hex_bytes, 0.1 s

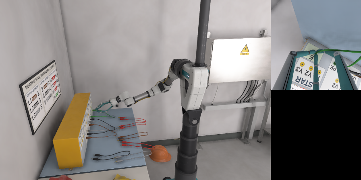R -373 770 1507, -91 40 -11, 12 0 -99, 6, tips 0 -8 199, 8 5 199, -10 6 199. Base. Camera 1675, -1 36 93, 100 3 0

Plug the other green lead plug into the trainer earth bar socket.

800800800800800800E0480086C7CB7837B97AE87F7B57B2800800800
